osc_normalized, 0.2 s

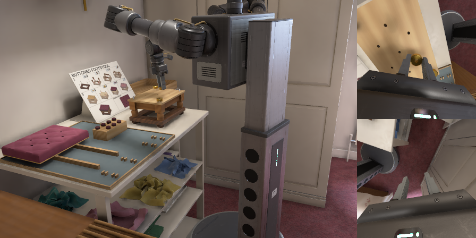R 430 -400 251, 0 0 -100, 75 -66 0, 41. L 459 23 189, -5 -12 -99, -94 33 1, 29. Base. Camera -684 1167 575, 63 -70 -33, -75 -66 -3

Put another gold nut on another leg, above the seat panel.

[0.000, -0.002, -0.001, 0.000, 0.000, 0.000, 0.25, 0.012, -0.298, 0.035, -0.006, 0.003, -0.143, 0.65, 0.000, 0.000, 0.000]
